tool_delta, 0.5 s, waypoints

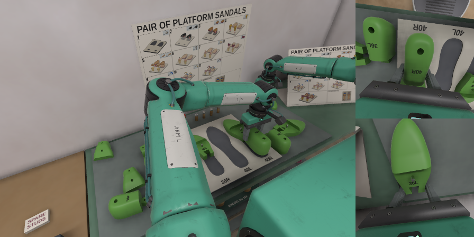R 433 584 902, -9 98 18, -90 0 -43, 55. L 270 550 540, 0 100 0, -93 0 -36, 54. Base. Camera 614, -5 62 78, 100 8 0

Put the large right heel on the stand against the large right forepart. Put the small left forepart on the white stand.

R500500500500500500490 L500499521500501500490 B500500500
